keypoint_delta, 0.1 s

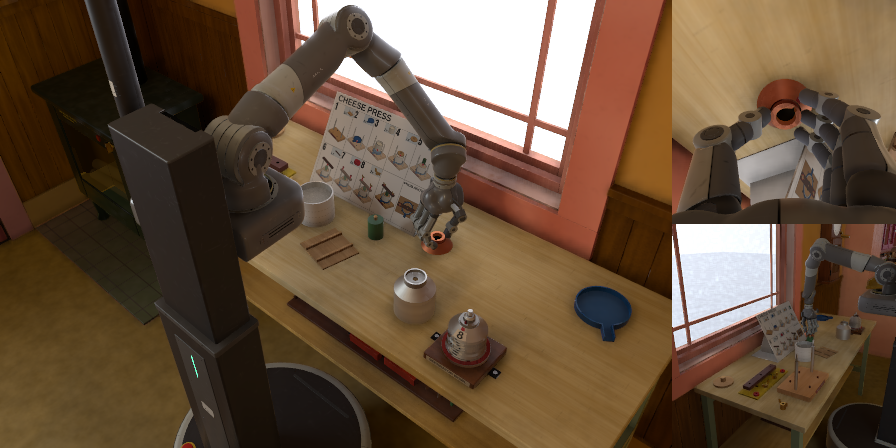R 230 1179 1341, -4 100 -1, -94 -4 -33, 38, tips 0 -29 175, 30 28 177, 0 32 178, -30 27 177. Base. Camera 1219, -3 64 76, 100 5 0

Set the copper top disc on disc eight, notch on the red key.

R500499500486499495514501505t500506499i500498500m500490499r500498500 B500500500
